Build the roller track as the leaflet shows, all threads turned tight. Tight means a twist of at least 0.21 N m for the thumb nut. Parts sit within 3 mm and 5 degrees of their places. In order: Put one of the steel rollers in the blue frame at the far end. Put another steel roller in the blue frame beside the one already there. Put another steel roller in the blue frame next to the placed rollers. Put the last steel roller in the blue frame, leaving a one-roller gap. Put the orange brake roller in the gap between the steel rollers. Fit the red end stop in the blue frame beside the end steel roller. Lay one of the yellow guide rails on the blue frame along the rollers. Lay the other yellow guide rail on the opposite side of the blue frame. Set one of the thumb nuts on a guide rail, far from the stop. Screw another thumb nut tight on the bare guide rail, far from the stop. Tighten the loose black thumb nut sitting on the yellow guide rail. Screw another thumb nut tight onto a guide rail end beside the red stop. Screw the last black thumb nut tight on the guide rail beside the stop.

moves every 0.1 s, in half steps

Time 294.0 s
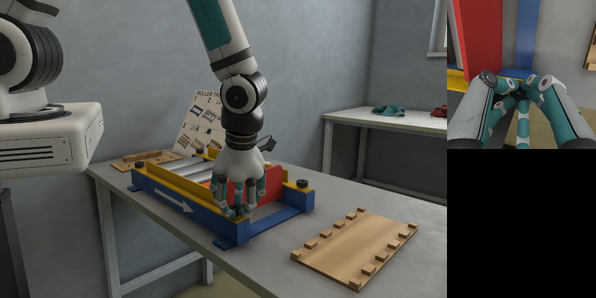C514 R506572409495598520482518403020t500479643i515491645m514506644r494517645l477503647e464420394

R491498504l499499500
R492484502501502503500t500499500i500501499m498502500r497499500l499498500
R493466500t500499500i500501499l499498500
R493440500t500496500i502500499m498503499r496500499l496498500
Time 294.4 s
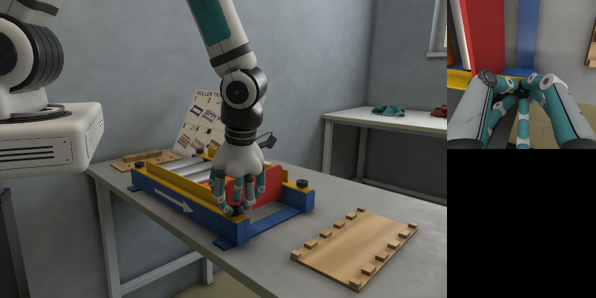C514 R506569409494598520480518404025t500478643i517491645m517509646r491518646l476502647e461418394

R493418500498500499500t500497500m498503498
R489404498492500497500t500496501i507499501m501507500r495504500l496495500
R482400495486500496500t500496502i508499501m503511501r495505501l497493500
R473410494480500494500t500496503i507500501m503510502r495505501l499493500
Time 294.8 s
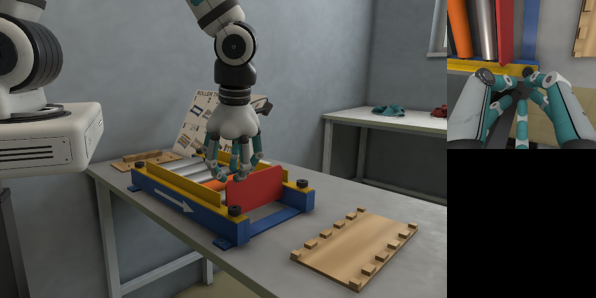C514 R503550409496599515480513403032t500474644i523491646m515515645r487520646l472497647e442409394

R468426494478500493500m502508502l500495500
R472450496482500495500l501497500
R482470498488500497500t500500501
R492488497493500500500i501500500r499500500
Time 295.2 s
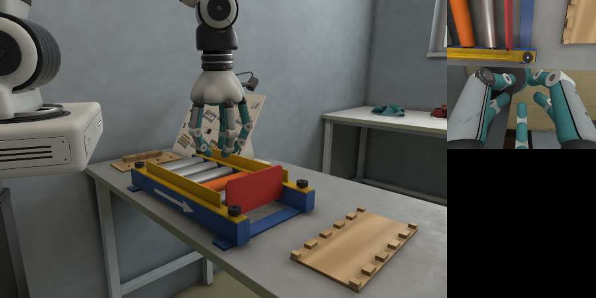C514 R498538408500600501480501402041t500471646i527491646m517523646r484524646l472492647e425405394

R499496497497500501500l500499500
hold
hold
hold
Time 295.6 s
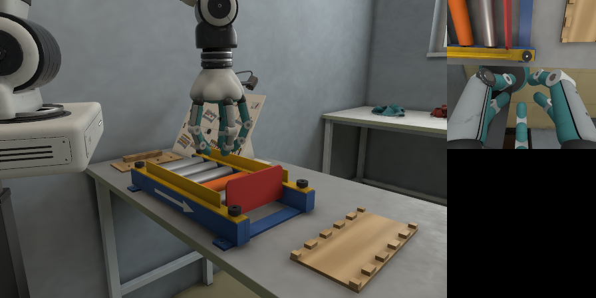C514 R498538408500600500480500402041t500471647i527491646m517523647r483524646l472491647e425405394

hold
hold
hold
hold
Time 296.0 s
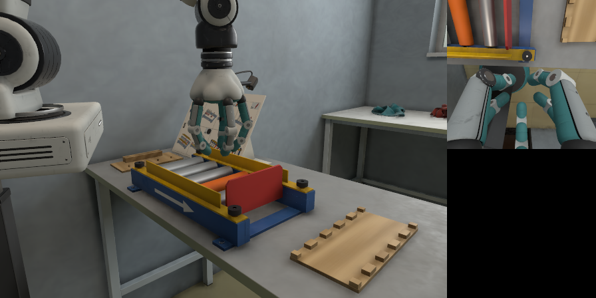C514 R498538408500600500480500402041t500471647i527491646m517523647r483524646l472491647e425405394

hold
hold
hold
hold
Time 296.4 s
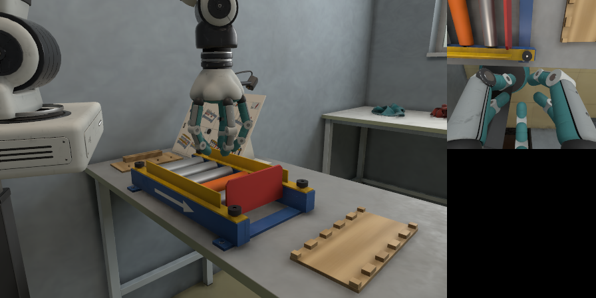C514 R498538408500600500480500402041t500471647i527491646m517523647r483524646l472491647e425405394

done
